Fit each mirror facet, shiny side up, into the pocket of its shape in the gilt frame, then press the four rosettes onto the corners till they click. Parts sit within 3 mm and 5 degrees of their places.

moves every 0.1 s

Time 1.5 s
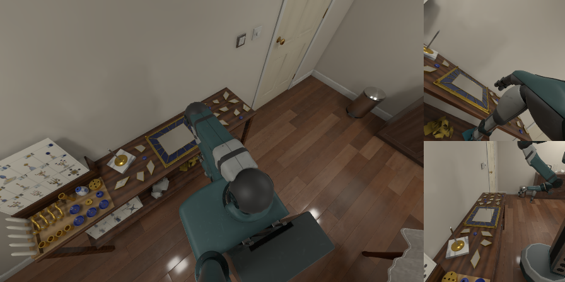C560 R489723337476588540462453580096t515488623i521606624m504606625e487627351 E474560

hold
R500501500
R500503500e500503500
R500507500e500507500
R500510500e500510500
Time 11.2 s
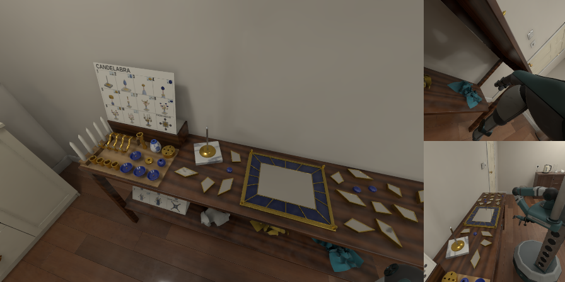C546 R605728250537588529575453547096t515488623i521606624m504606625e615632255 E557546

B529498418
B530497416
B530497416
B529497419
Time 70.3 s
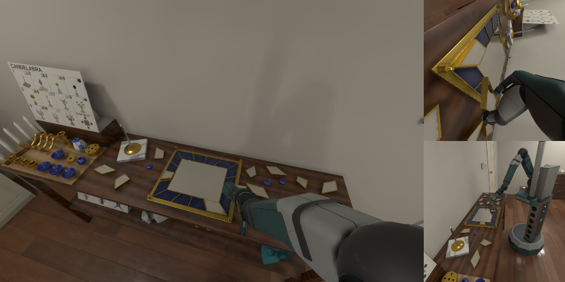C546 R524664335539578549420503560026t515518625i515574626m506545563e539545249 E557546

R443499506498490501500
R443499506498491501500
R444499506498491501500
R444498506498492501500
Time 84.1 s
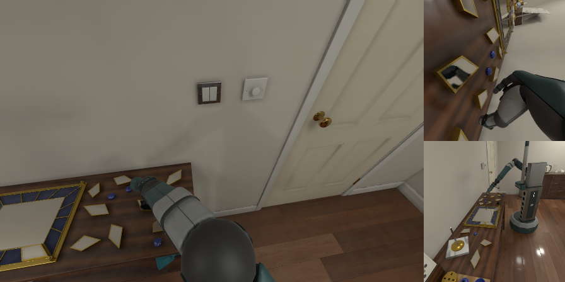C546 R431665345509576564401500513039t515510624i515584626m506544574e501571259 E557546

R484508513
R492506505
hold
hold
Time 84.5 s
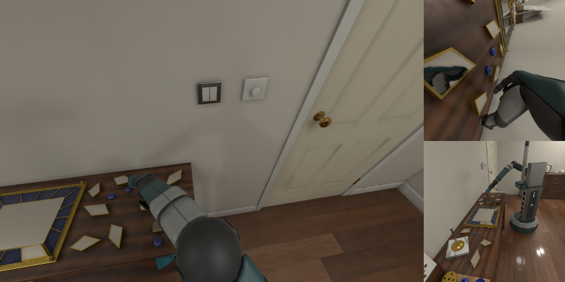C546 R426669351509576564401500513039t515510624i515584626m506544574e499576262 E557546

R500500499
R500500500500500500500
R500500500
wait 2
R500503501
R500507501
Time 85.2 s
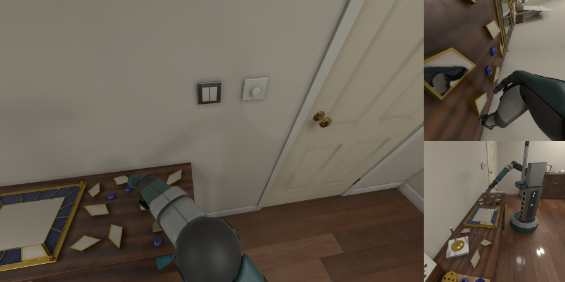C546 R426669351509576564401500513039t515510624i515584626m506544574e499577262 E557546

R500511501
R500512501t500505500i500496500
R500510501
R500507500t500505500i500496500
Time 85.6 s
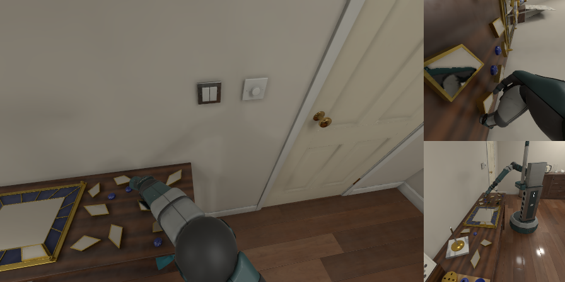C546 R426674351509576564401500513035t515513624i515582626m506544574e498580263 E557546

Rt500504500i500495500
Rt500503500i500495500
Rt500503500i500495500
R500500500t500504500i500494500
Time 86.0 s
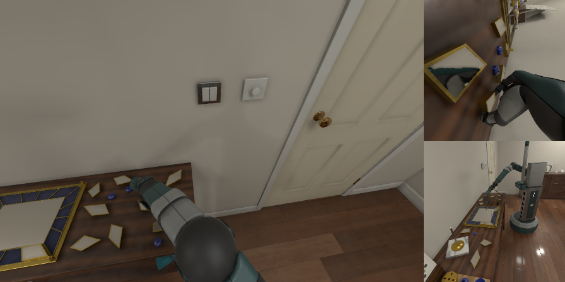C546 R426675351509576564401500513028t515517625i515576626m506544574e497580263 E557546

Rt500504500i500494500
Rt500502499i500497499
Rt501506499i501494499m500500498
Rt501510498i501490498m500500497
R501499500498502501500m500500497
R500499501495504502500t501511498i501489498m500500497
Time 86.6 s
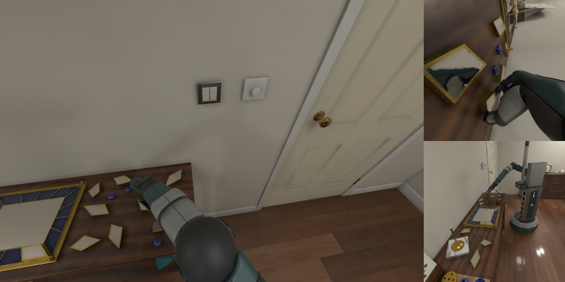C546 R426675351509578562401500515026t515518624i515574625m506544571e497580264 E557546

R500499502491507502500m500500497
R500499502487509502500t500511499m500500497
R500498502486511503500m500500497
R499498502486512504500
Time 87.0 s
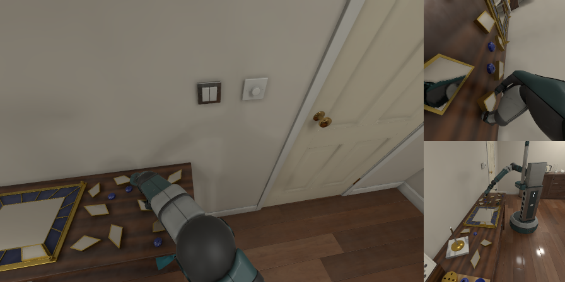C546 R426675352513587548404500527026t515518624i515574625m506544568e497582265 E557546

R500495502488512504500m500500497
R501491501490511504500
R503483498493508503500t502511498m500500497
R507476493496504502500
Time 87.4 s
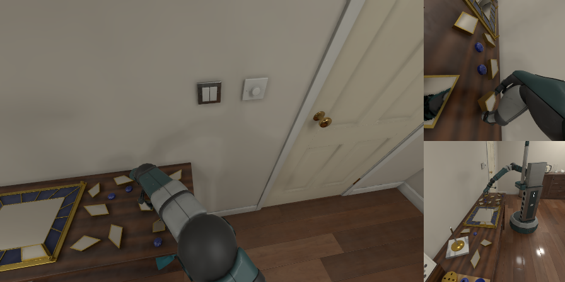C546 R427670351514594531409500542026t515518624i515574625m506544564e498582265 E557546

R516475482
R523479472m500501499
R525486470
R522493474
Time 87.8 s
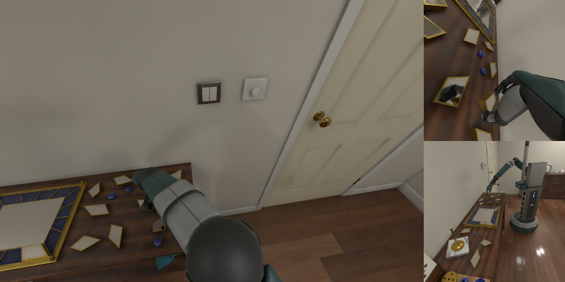C546 R436662340514594531410499543026t515518624i515574625m506545563e504567258 E557546

R515499483
R507502492
R502503498
hold
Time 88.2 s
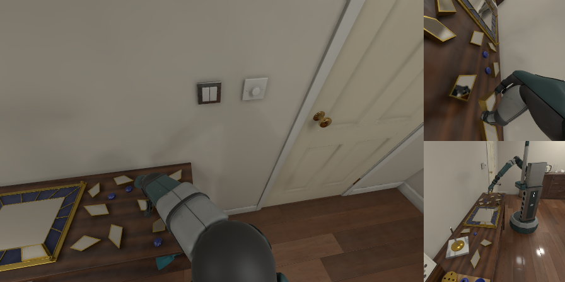C546 R438663336514594531410500543026t515518624i515574625m506545563e506563256 E557546

hold
hold
hold
R501500500500500500500
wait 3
B500500497
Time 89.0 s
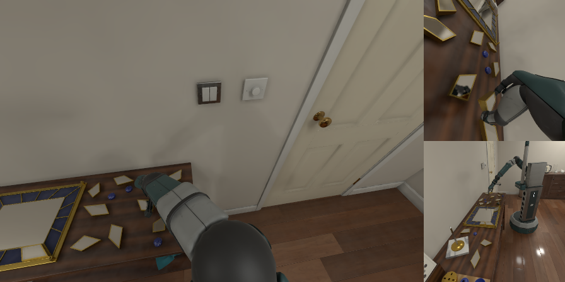C546 R439663337514594531410500543026t515518624i515574625m506545563e506563256 E557546

B500500486
B500500469
R502499501 B500500453
B500500441
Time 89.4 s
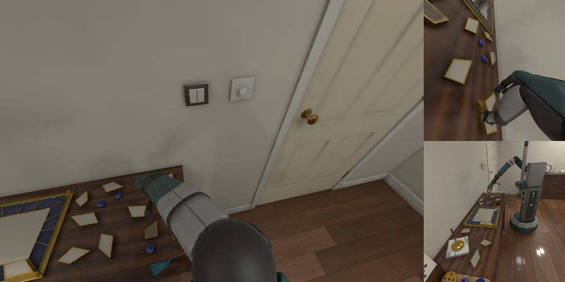C546 R439663337514594531410500543026t515518624i515574625m506545563e508563256 E557546

R501499500 B500500433
R501500500 B500500429
Rt500510498 B500500431
B500500437
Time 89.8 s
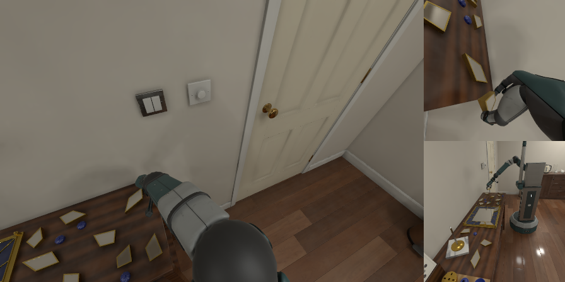C546 R439663337515594531410500543026t515518624i515574625m506545563e506563256 E557546

B500500446
B500500458
R499499499 B500500473
hold
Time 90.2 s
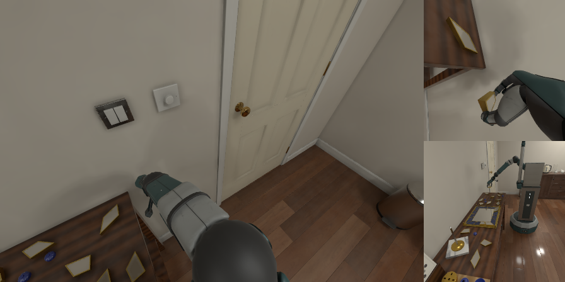C546 R439663337514594531410500543026t515518624i515574625m506545563e506563256 E557546

R499499499
hold
hold
hold
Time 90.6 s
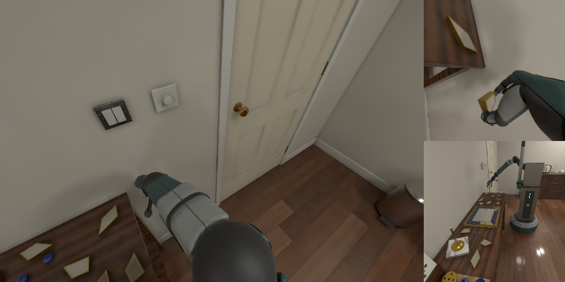C546 R439663337514594531410500543026t515518624i515574625m506545563e506563256 E557546

B499500500
B490500500
B475500500
B460500501
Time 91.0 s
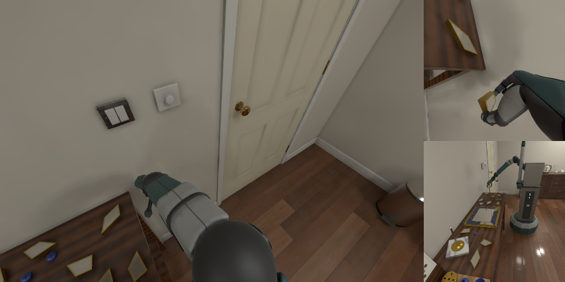C546 R438663336514594531410500543026t515518624i515574625m506545563e505563255 E557546

B450500502
B448500502
B452500502
B463500501
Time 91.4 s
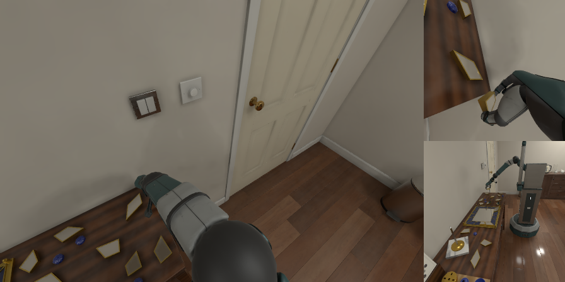C546 R439663337515594531410500543026t515518624i515574625m506545563e507563256 E557546

B477500501
B492500502
B500500509
B501500520
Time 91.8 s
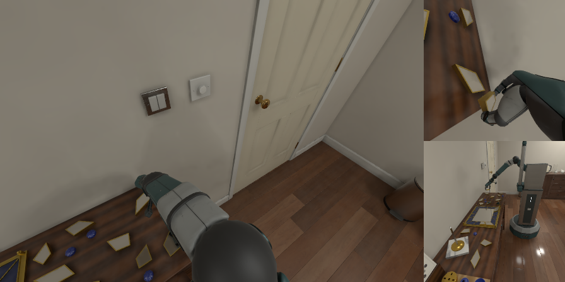C546 R439663337514594531410500543026t515518624i515574625m506545563e506563256 E557546

R498500498 B500500533
B500500544
B501500553
R500499500 B500500561
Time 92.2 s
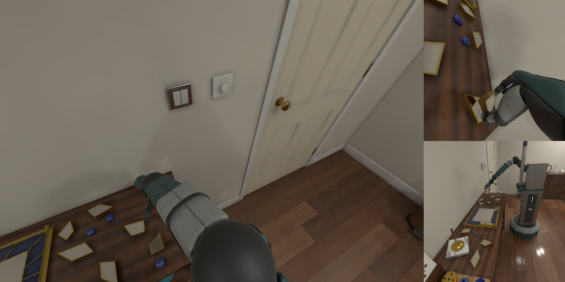C546 R438663336514594531410500543026t515518624i515574625m506545563e506563256 E557546

B500500568
B500500573
R500500499 B500500577
B500500579
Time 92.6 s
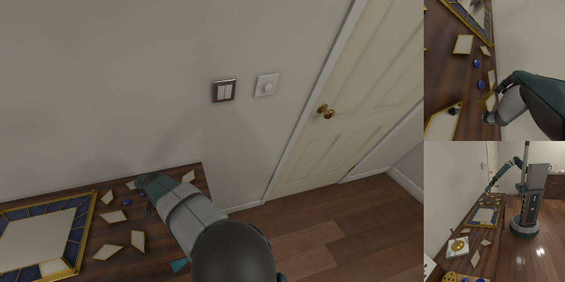C546 R438663336514594531410500543026t515518624i515574625m506545563e506563255 E557546

B500500579
B500500577
B500500574
R500499500 B500500569
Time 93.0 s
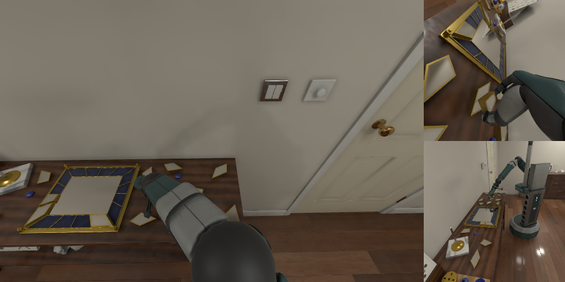C546 R438663336514594531410500543026t515518624i515574625m506545563e504563255 E557546

B500500562
B500500553
R501500500 B500500544
B500500534
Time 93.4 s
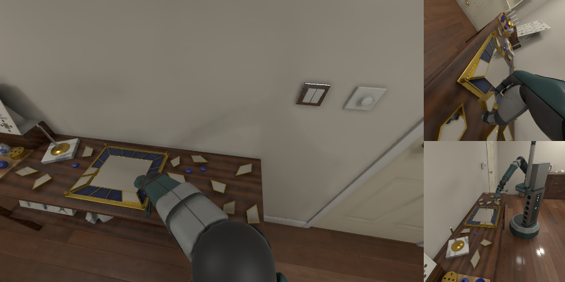C546 R438663336514594531410500543026t515518624i515574625m506545563e506563256 E557546

B500500523
R501499500 B500500511
hold
hold
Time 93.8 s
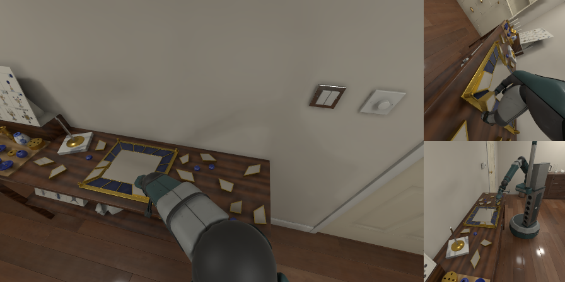C546 R439663336514594531410500543026t515518624i515574625m506545563e506563256 E557546

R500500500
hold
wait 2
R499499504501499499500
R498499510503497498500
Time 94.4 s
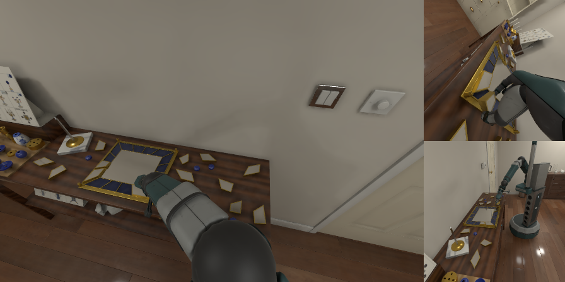C546 R439663337514594531410500543026t515518624i515574625m506545563e506563256 E557546

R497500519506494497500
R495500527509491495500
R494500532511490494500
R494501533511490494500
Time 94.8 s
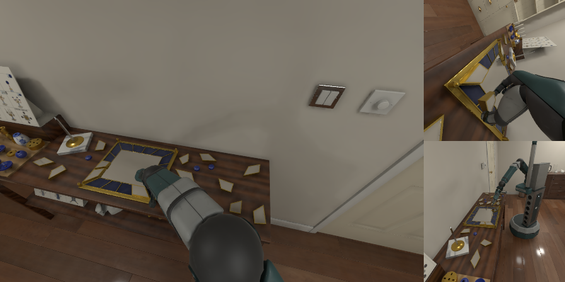C546 R437663349517588544405502531026t515518624i515574625m506545563e504569261 E557546

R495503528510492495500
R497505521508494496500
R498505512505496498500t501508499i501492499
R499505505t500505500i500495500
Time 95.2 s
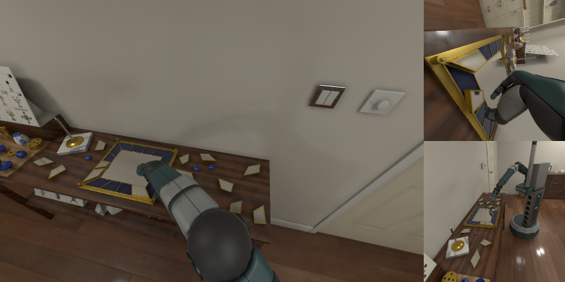C546 R435664358517582554403505523012t516527622i516564624m506545563e503576265 E557546

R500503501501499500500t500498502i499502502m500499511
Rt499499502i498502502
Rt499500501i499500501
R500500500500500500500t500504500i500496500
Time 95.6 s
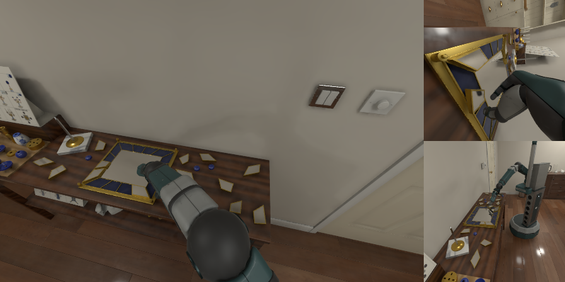C546 R435665359517581556403505522010t515528624i515564626m506543573e502577265 E557546

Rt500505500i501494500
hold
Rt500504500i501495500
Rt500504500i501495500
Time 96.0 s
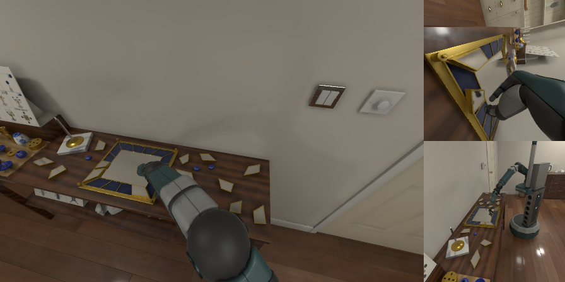C546 R435665359517581556403505522004t515532624i516558626m506544574e502577265 E557546

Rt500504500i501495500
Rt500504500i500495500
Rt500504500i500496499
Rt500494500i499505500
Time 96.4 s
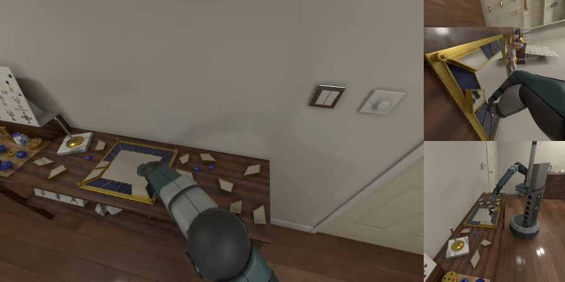C546 R435665359517581556403505522000t515537624i517553626m506544574e502577265 E557546

R500498499499501501500t500481500i499522500
R500497499497503502500t500472500i499532500
R501497498494506503500
R501497498492509505500
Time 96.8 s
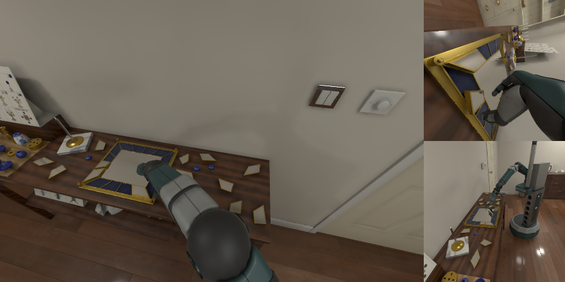C546 R435665358517583553403504525027t515518625i516576626m506544574e503576265 E557546

R501496498491510506500
R501496497490511506500
R501496497490511506500
R501497497491511505500
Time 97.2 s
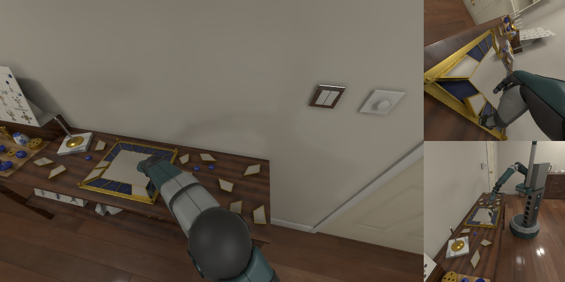C546 R435663357517592536409500542040t515509624i516584625m506544574e503576265 E557546

R501500498493509504500
R501503499495506503500
R500504499497503501500
R500504499499501501500
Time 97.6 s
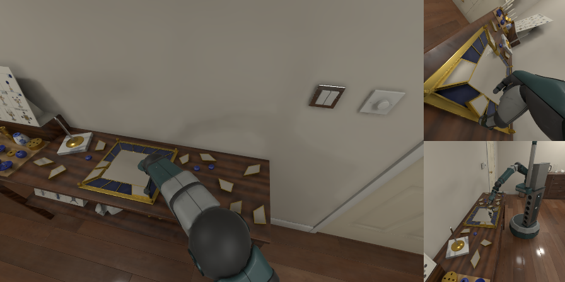C546 R435664356516595527414500550040t515509624i516584625m506544574e503577266 E557546

hold
R500501500500500500500
R500500500
hold
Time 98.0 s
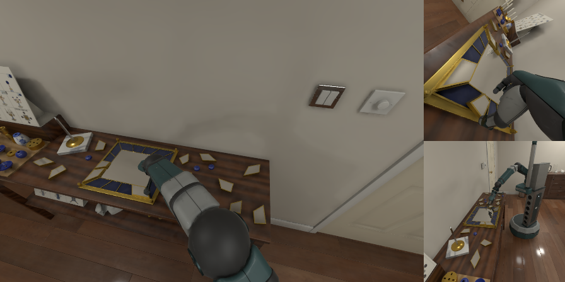C546 R435665356516595526414500551040t515509624i516584625m506544574e503578266 E557546

hold
R501503499
R501507499
R500511499
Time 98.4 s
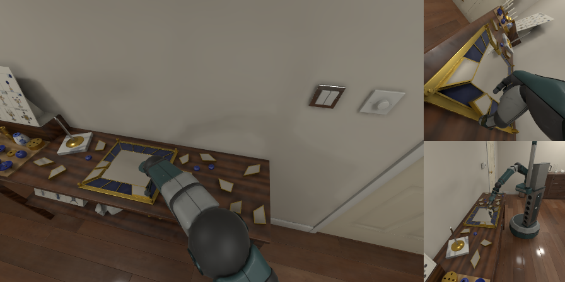C546 R436666355516595526414500551040t515509624i516584625m506544574e503578266 E557546

R500513500t500507500i500495500
R500511500
R500507500i500495500
R500503499t500504500i500495500
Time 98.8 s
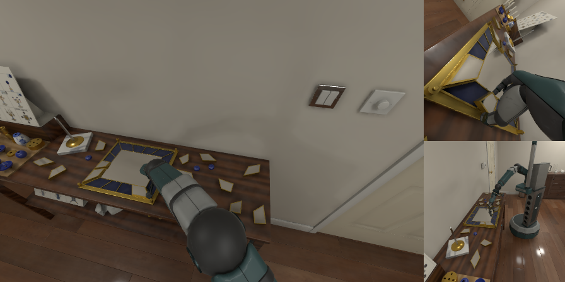C546 R436671355516595526414500551031t515515624i516579625m506544574e502580267 E557546

Rt500503500i500495500
Rt500503500i500495500
Rt500504500i500501500
Rt500504500i500501500
Rt500501500i500497500
Rt500504499i500492499m500500499
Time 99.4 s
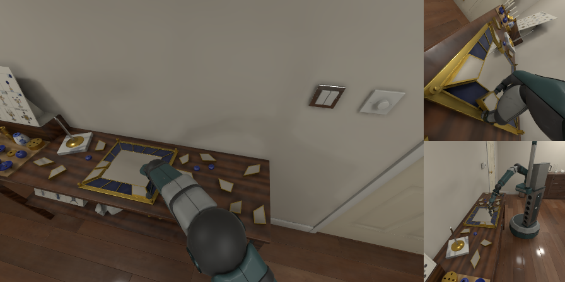C546 R435671355516595527414500551027t515519624i515578625m506544574e502580267 E557546

R500499500t501507499i501490499m500500497
R501495500i501490499
R502490500t500510499i501490499m500500497
R505484498t500511498i501490498m500500497
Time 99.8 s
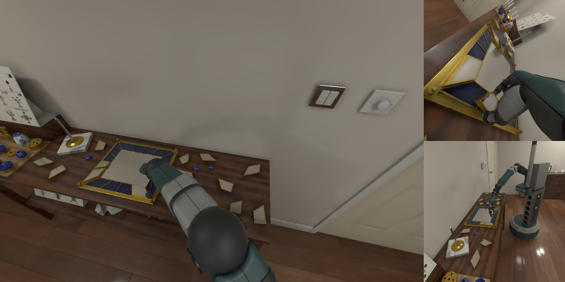C546 R436669355516595527414500551026t516519624i515575625m506544571e502579267 E557546

R512481496500501500500t500512498i501489498m500500497
R525486492500503500500m500500497
R536495488500504500500
R544502485500504500500t501510498m500500497
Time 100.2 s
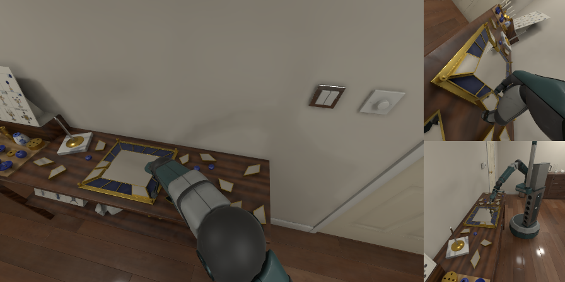C546 R445664352516595526416500554025t515519624i515575625m506544567e508569263 E557546

R547505484500505500500
R545508485499505500500
R539510488499504499500t501511498m500501497
R526514492499503499500
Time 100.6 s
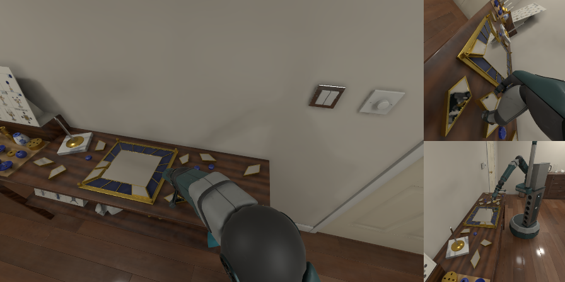C546 R462667346518595525419499559025t515519624i515575625m506544565e515560260 E557546

R514516496
R507516499500500499500
R502513500502498499500
R500508499504495497500
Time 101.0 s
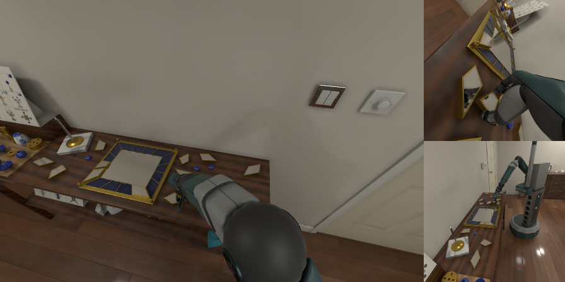C546 R468674344519595526419500559026t515519624i515575625m506545563e516562261 E557546

R500504498507491496500
R500501497509489495500
R500501497511488494500
R500502497512488494500
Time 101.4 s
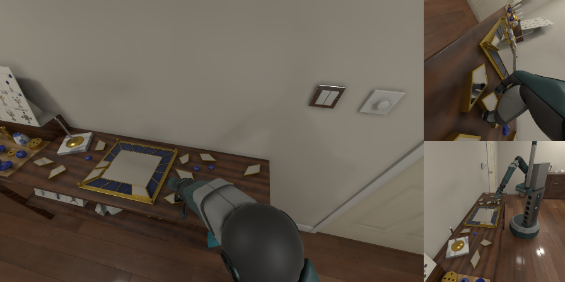C546 R467675344521589541411499546026t515519624i515575625m506545563e515562261 E557546

R500502497513488494500
R501501497514489494500
R501501497514489495500
R501501497514490495500
